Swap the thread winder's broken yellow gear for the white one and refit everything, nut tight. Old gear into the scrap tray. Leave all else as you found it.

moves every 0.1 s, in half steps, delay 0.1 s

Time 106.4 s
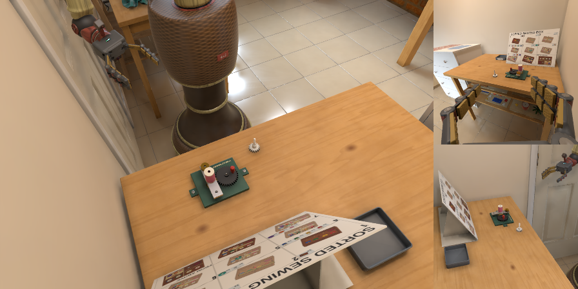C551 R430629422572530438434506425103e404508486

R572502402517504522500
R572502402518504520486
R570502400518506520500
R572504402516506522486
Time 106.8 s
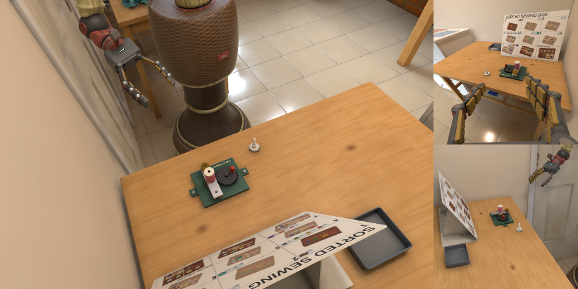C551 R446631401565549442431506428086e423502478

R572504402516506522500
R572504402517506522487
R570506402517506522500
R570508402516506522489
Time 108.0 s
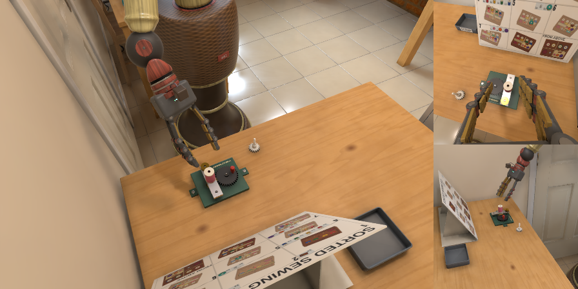C551 R476641356538581456424500435060e455506458

hold
hold
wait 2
R500496504
R499494506
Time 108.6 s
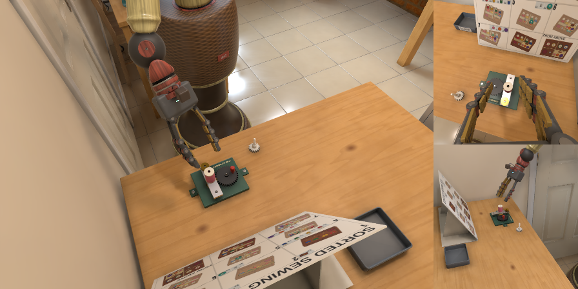C551 R476641356538581456424500435060e455506458

hold
hold
hold
R493518505500500500490
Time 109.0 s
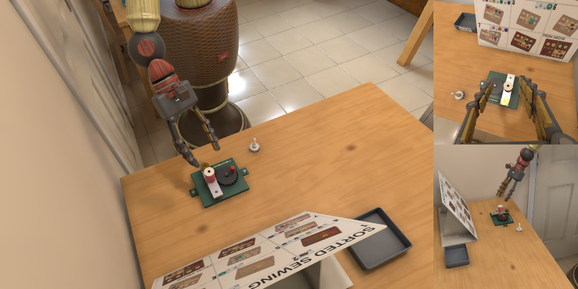C551 R476641357538581456424500435060e455506458

R487540505502500500482
R494560499
R505558489
R512550487
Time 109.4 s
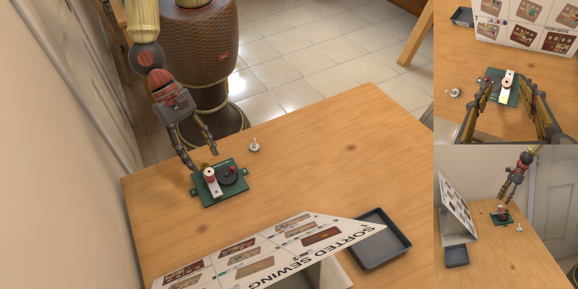C551 R475650356538582457424501435060e454513452

R514534488498500500500
R509520493
R506512497
R502506500
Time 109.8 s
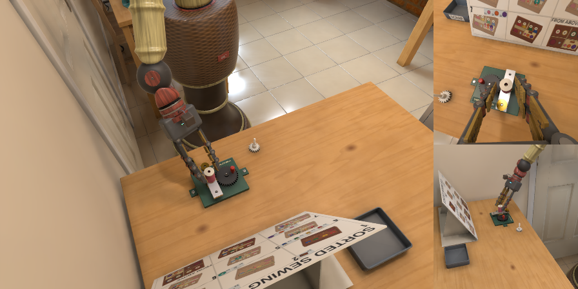C551 R477658353538582456424501435042e455519449

R502502500500500500480
R502500500
hold
hold
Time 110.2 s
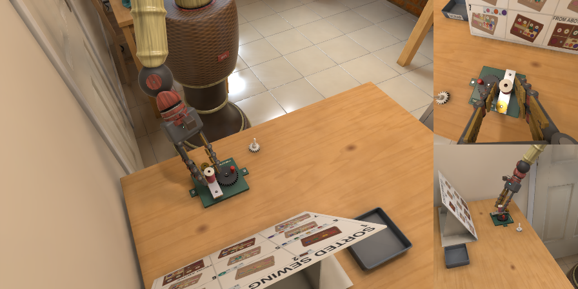C551 R478659353538582457424501435042e455519448

hold
hold
hold
hold
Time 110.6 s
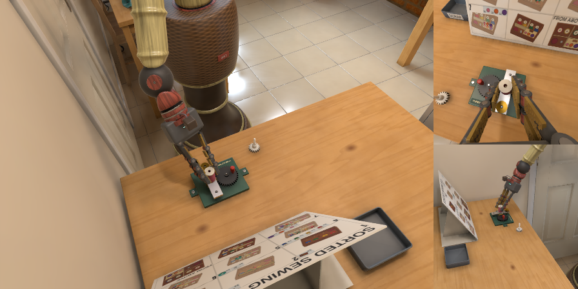C551 R478659353538582457424501435026e456519448

hold
R500470502
R500442504
R500418504
R508418501
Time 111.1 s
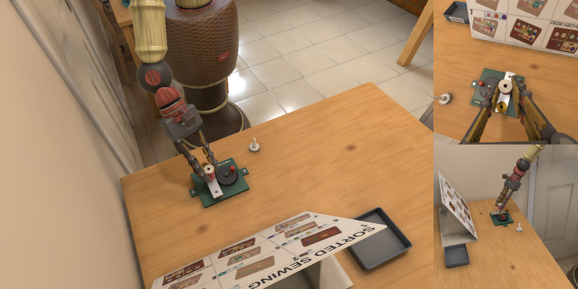C551 R478654352538581456424500435026e456516451

R540440469
R574472436
R594510419
R590532420
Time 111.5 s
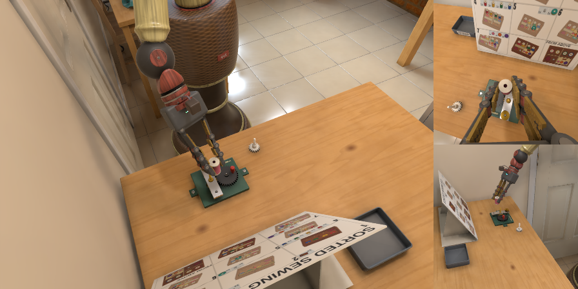C551 R487642344538582457424501435026e463515449

R560562449
R529580475
R508580497
R500564502
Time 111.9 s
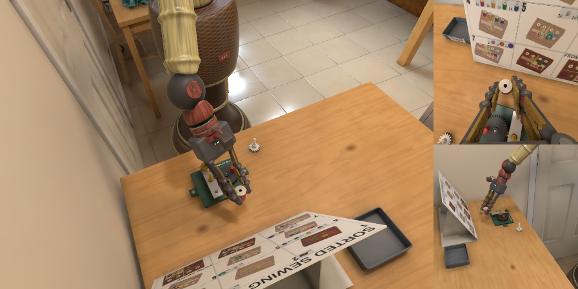C551 R499657333538582457424501435026e468530441

R498548504
R500534504
R500518504
R500508504498500502515
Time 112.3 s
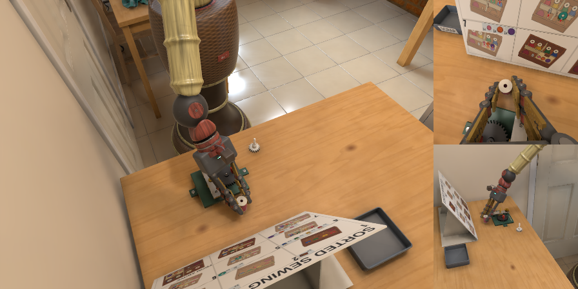C551 R499667333538582457424501435026e468536438

hold
R500500504
hold
hold
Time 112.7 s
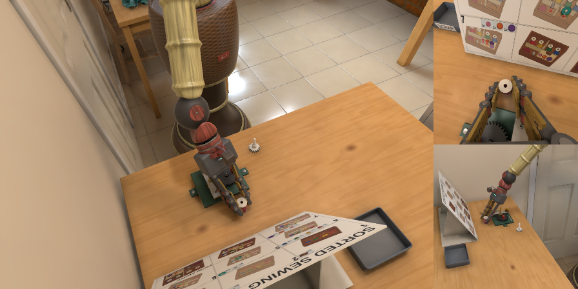C551 R498668333537582456424500435029e468536438

hold
hold
hold
hold
R495472509
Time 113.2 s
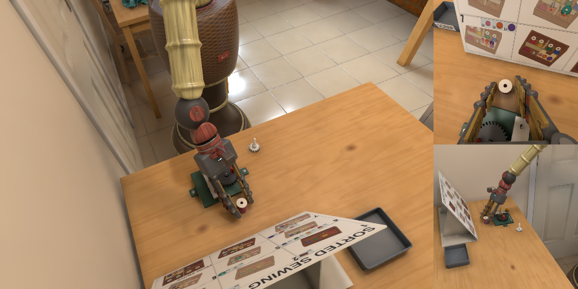C551 R498668333537582456424500435041e468536438

R490444515502500500500
R485416520507500505500
R480414530515500512500
R467432544524500519500
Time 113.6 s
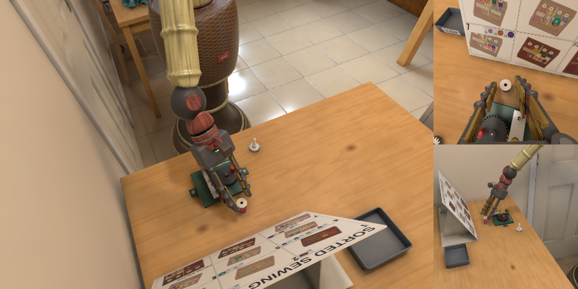C551 R496657336536584459424500435041e467524443

R450460563531502526500
R437478571535502528497
R431490576535502530500
R431500576535502528500
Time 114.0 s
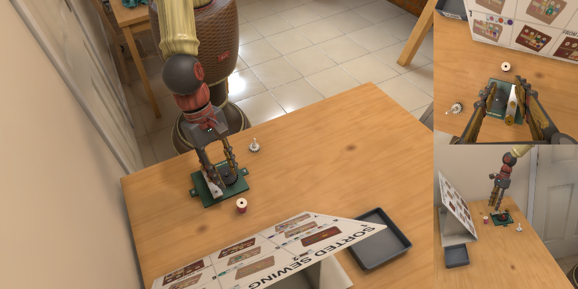C551 R487649347522594475424501435041e467518447

R444506566529502526500
R460512548524502521500
R476516529518500516500
R488514515513500512500
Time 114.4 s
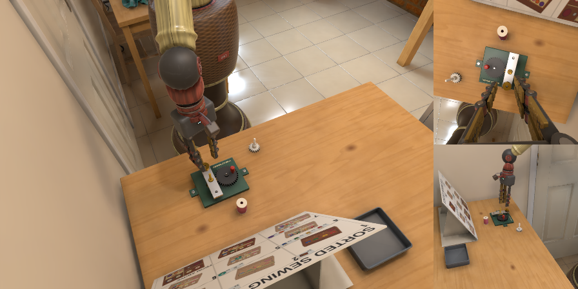C551 R475651360504600497422501437038e467518446

R495508507
hold
hold
hold
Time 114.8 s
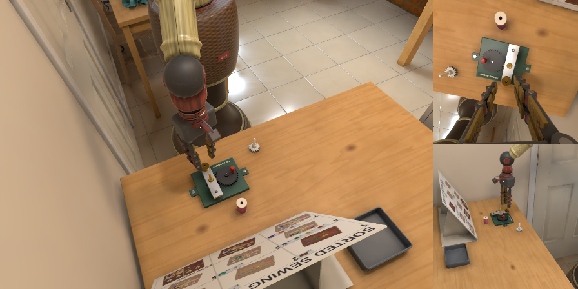C551 R474653361500600501423501437038e468520446

hold
hold
R502496502
R504496502
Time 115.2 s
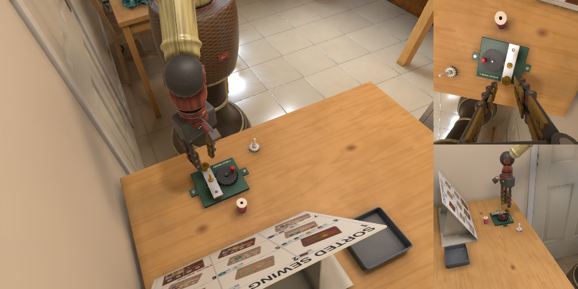C551 R474653361500600501423501437038e468520445

hold
hold
hold
R498516502500500500496
R496534503
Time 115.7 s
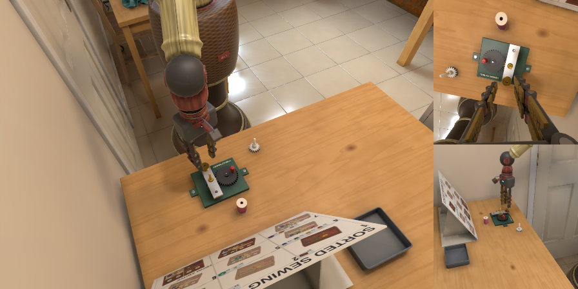C551 R474653361500600501423501437038e468520445

R496540503
R498528502500500500500
R500514502
R502508504500500500479
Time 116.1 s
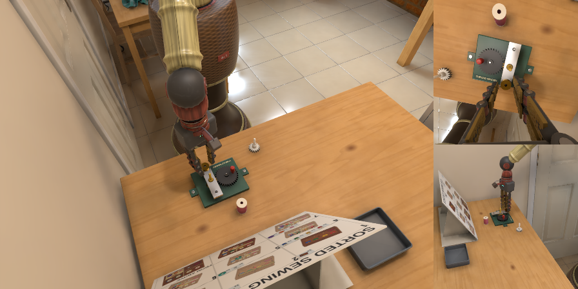C551 R474661361500600501423501437034e468525442

hold
R500502504
hold
hold
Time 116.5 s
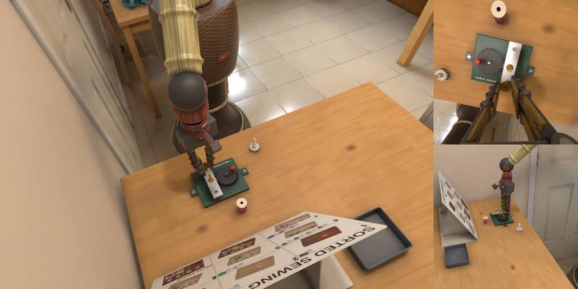C551 R474662361500600501423501437024e468525442

R500498504500494500500
R500498504500486500500
R500498504500470500500
R500498504500452500500
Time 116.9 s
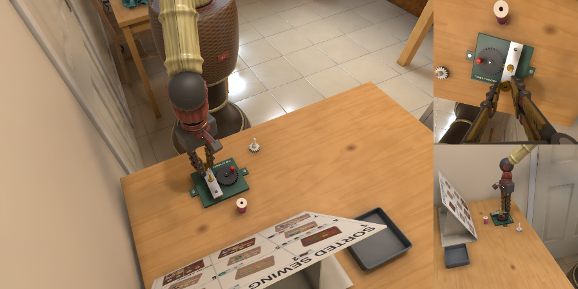C551 R474662361500600501427501431024e468525442

R500498504498426500500
R500498504498404500500
R500498504498392500500
R500498502500390500500
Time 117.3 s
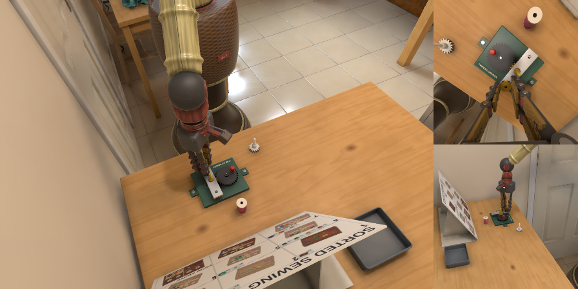C551 R474662361500600501467501406024e468525442

R500498502498392500500
R500498502498392500500
R500498502498390500500
R500498502498390500500
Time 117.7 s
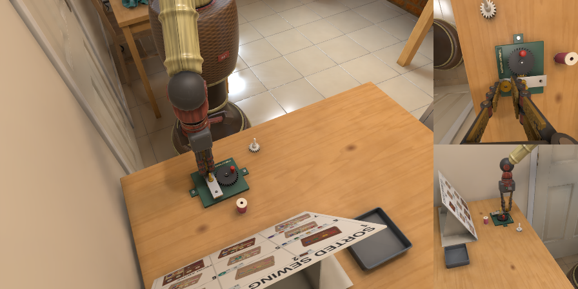C551 R474662361500600501553501415024e468526442

R500498502498390500500
R502498502498390500500
R502498502498390498500
R502498502498392498500
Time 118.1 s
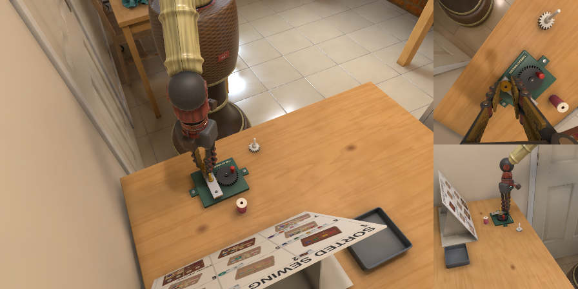C551 R474662361500600502598500479024e468526442

R502498502498392498500
R502498502498390500500
R502498502498390500500
R502498502498390498500
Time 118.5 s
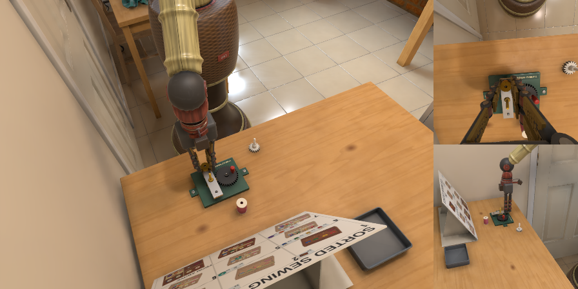C551 R473662361500600501583499555023e468526442

R502498502498390500500
R502498502498392500500
R504498502500392500500
R504498502498390500500
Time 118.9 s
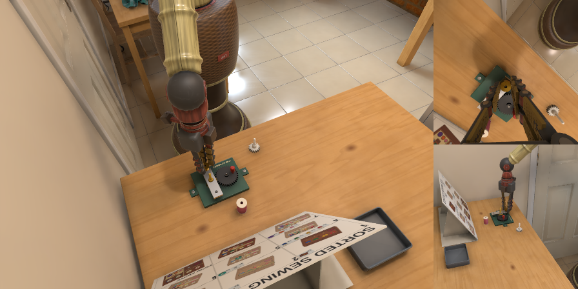C551 R473662361500600501519499598024e468526442

R504498502498390500500
R504498502498390500500
R502498504498390498500
R502498504498392498510
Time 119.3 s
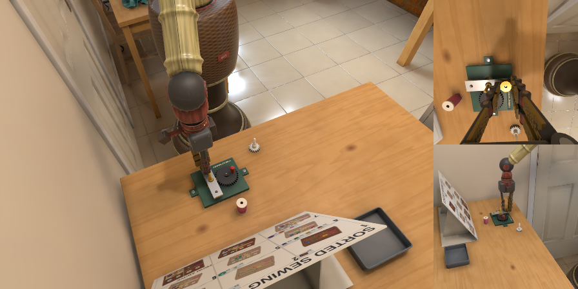C551 R473662361500600502443499582024e468526442

R502498504498392498507
R502498504498398500500
R502498504498434500500
R502498504498474498500
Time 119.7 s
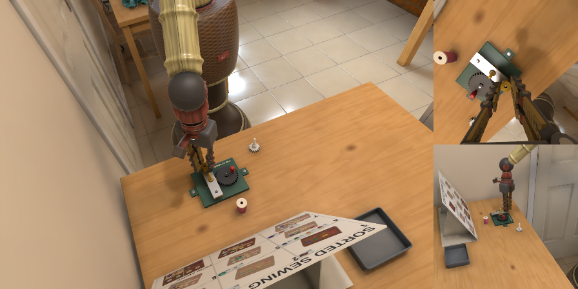C551 R474662361500600502402499522024e468526443

hold
hold
hold
hold
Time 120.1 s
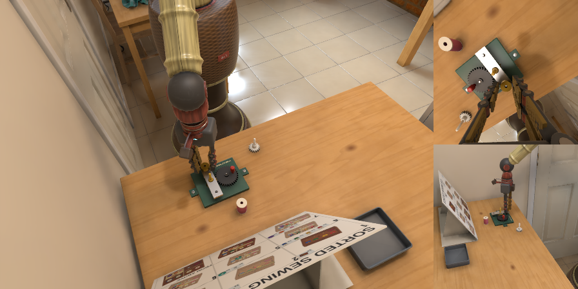C551 R474662361501600501401500517031e468526443

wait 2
R500494504
hold
Re504506486
R500496502
hold
R500496502500508500500
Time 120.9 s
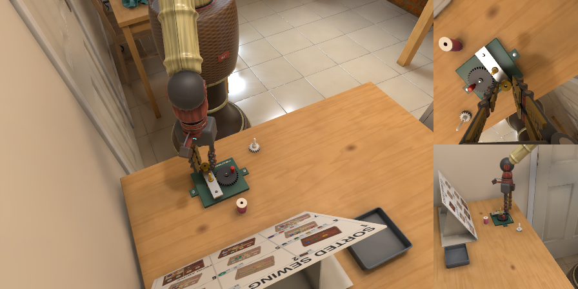C551 R474662361501600501402500517031e468526443

R500496504500546500500
R500496504500588500500
R500496502500610500500
R500496502502612500500
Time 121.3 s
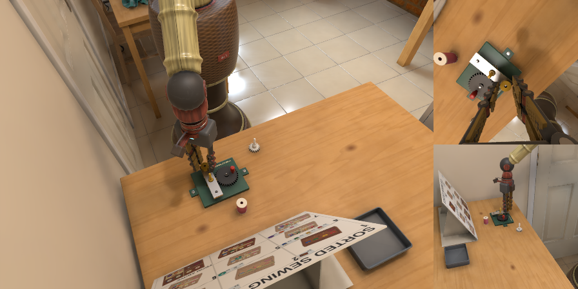C551 R473662361501600501417500556031e468526443

R500496502502614500500
R500496504502614500500
R502496504500614500500
R502496502500614500500
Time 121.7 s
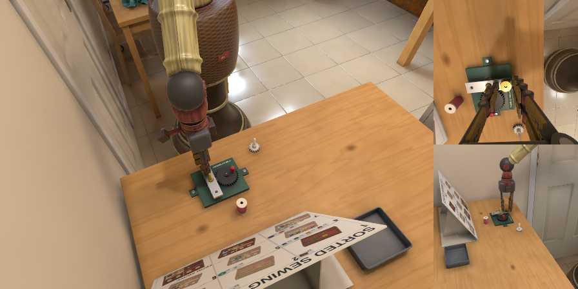C551 R473662361501600501486499599031e468526443

R500496502502614500500
R500496502502612500500
R500496502500612502500
R500496502500614502500
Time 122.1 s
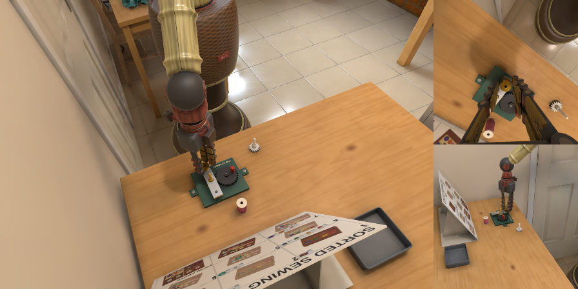C551 R473662361501600501555498584031e468526443

R500496504500614500500
R500496504500614498500
R500496504502614500500
R500494502502614500500
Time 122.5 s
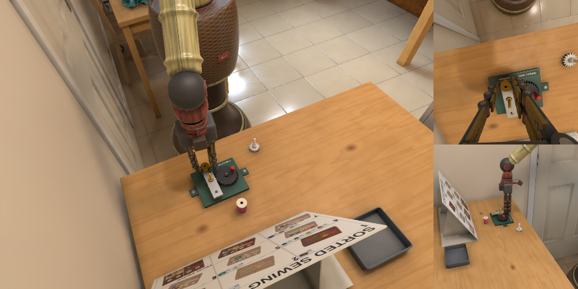C551 R473662361501600501600499506031e468526443

R502496502500614500500
R502496504500614500500
R502496504500612500500
R500496502500612500500
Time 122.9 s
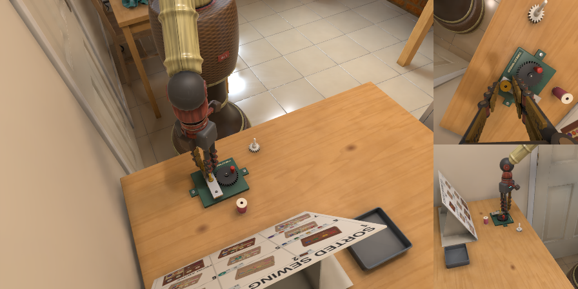C551 R474662361500600501571501430031e468526443

R500496502500614500500
R500496502502614500500
R500494502500614500500
R500496502500614500500
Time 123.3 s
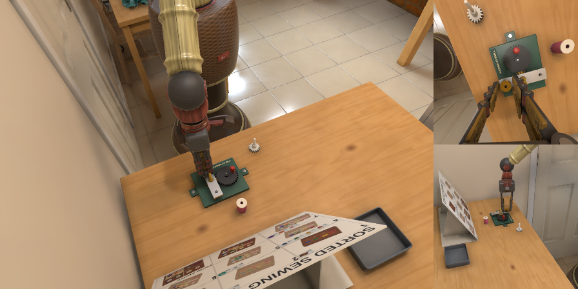C551 R474662361500600501507501400031e468526443

R500496504500614500500
R500496504500614500489
R502496502500614500500
R502496502500606500500
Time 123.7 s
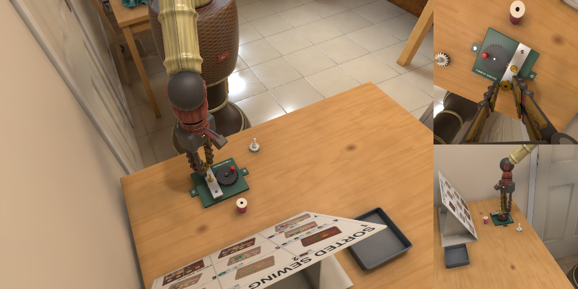C551 R473662361500600501424501435031e468526443

R500496504500566500500
R500496504500518500500
R500496504500458500500
R500496504500412500500
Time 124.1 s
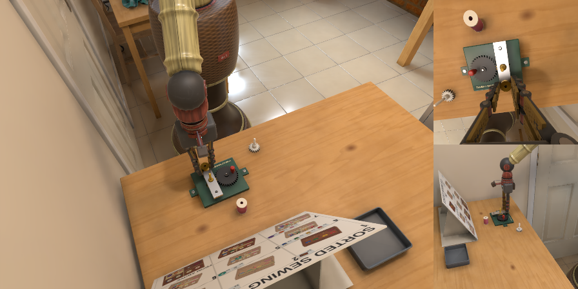C551 R474662361500600501406501465024e468526443

R500496504500390500500
R500496504498386500500
R500496504498386500500
R500496502498386500500
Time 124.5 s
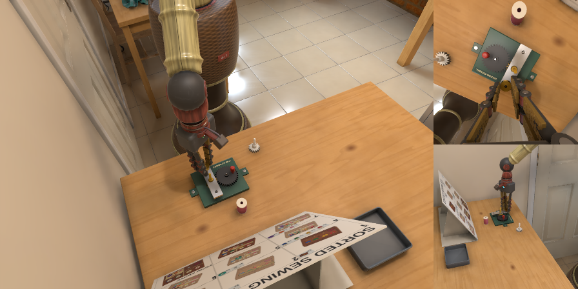C551 R474662361501600501449501414024e468526443

R500496502500386500500
R500496502498386500500
R500496502498386500500
R500496502498386500500
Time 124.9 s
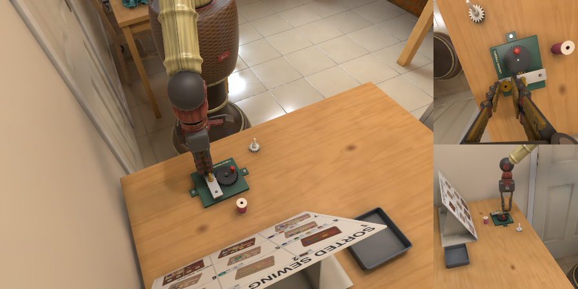C551 R474662361501600501539501408024e468527443

R500496502498386500500
R500496502498386500500
R500496502498388500500
R500496502498388500500
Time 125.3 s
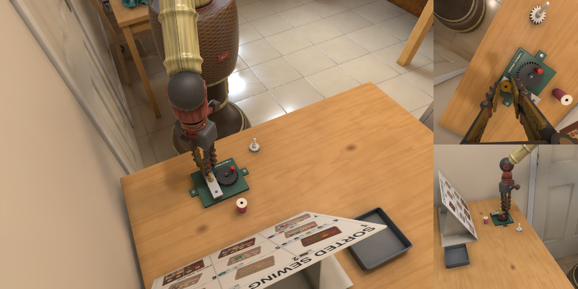C551 R473662361500600502594500467024e468527443

R500496502498386500500
R500496502498386500500
R500496502498386500500
R500496502500386500500
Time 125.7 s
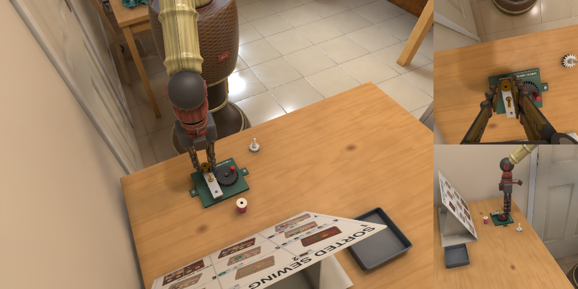C551 R473662361500600501588499547024e468527444

R500496502500386500500
R500496504498386500500
R500496504498386500500
R500496504498386500500
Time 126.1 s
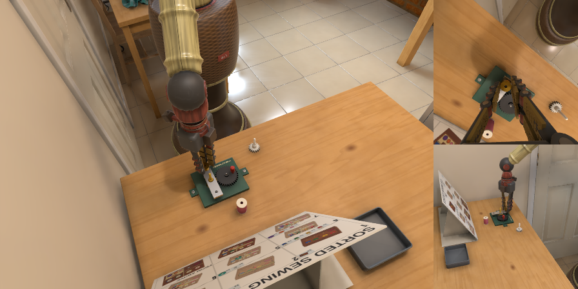C551 R473662361500600501535499594024e468527444

R500496504498386500500
R500496504498386500500
R500496504498386500500
R500496504498386500510
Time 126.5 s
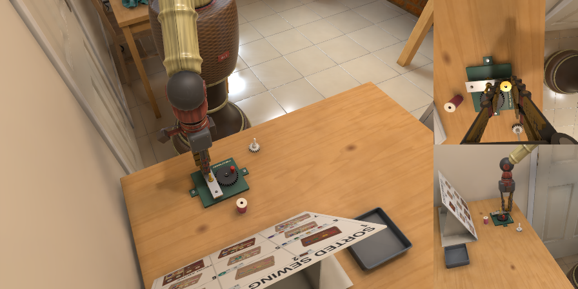C551 R473662361501600501446499584024e468527444

R500496504498386500506
R500496504498394500500
R500496504498432500500
hold
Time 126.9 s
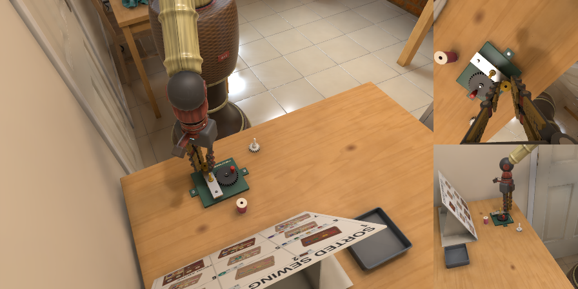C551 R474662361500600502402500522025e468527444

hold
R500496502500500500500
hold
hold
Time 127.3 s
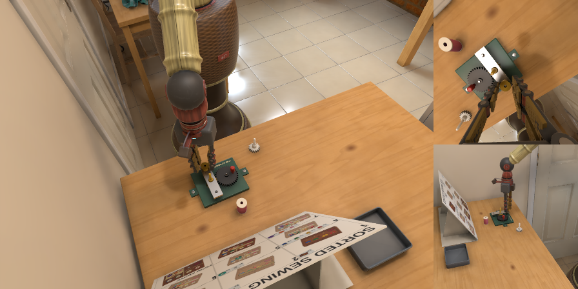C551 R473662361500600501401500517030e468527444

R500496502500546500500
R500496502500592500500
R500496504500614500500
R502496504500614500500
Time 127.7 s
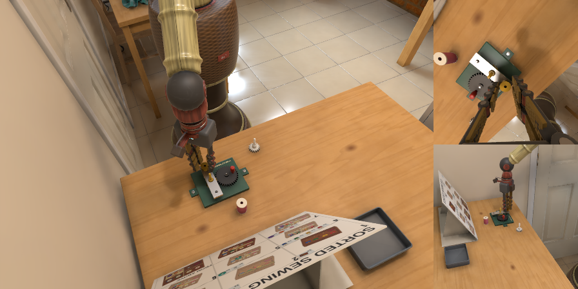C551 R473662361501600501417500556030e468527444

R502494502500614500500
R500494502502614500500
R500496502502614500500
R500498502502614500500
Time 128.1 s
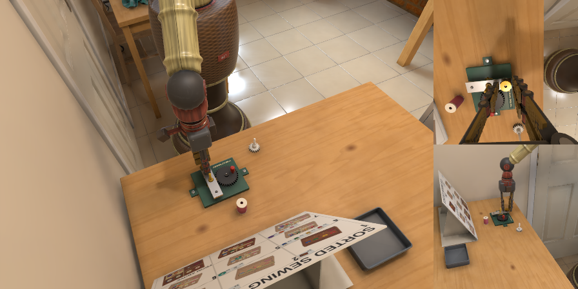C551 R473662361501600501486499599030e468527444

R500496502500612500500
R500494504500612500500
R500496504500614500500
R500496502502614500500
